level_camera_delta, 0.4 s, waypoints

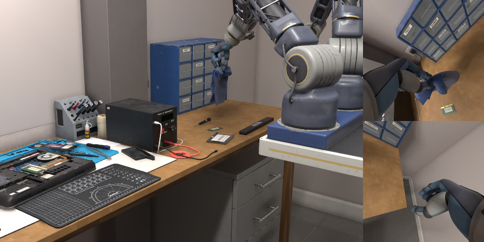R 509 289 1920, 0 100 0, -5 0 100, 29, tips 12 18 104, 18 60 105, 3 60 105, -11 61 103. L 156 263 1784, 0 100 0, 83 0 -55, 2, tips 11 -27 105, 21 -40 105, 5 -43 106, -9 -36 47. Camera 1238, 0 26 97, 100 0 0

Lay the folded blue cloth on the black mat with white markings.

R500500500500500500501t500500500i500500500m500500500r500500500 L436460375499462500498t505469487i494514493m499513492r500500500
